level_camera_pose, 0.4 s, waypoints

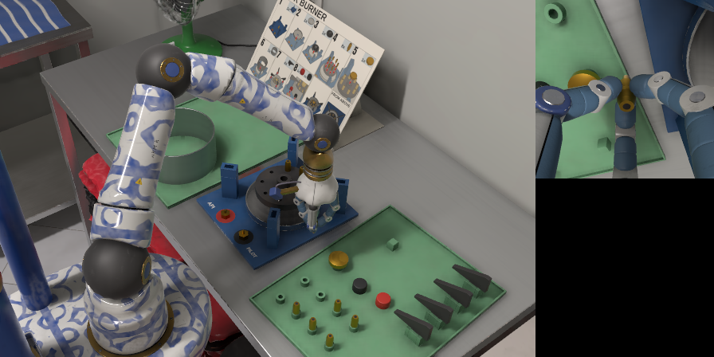R 105 1068 994, 0 100 -1, 22 1 98, 9, tips 0 -11 146, 12 6 146, -11 7 146. Base. Camera 1175, 0 69 73, 100 0 0
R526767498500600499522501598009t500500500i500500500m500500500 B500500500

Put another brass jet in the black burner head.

R524762522500600500521500598000t500515492i481490488m518488488
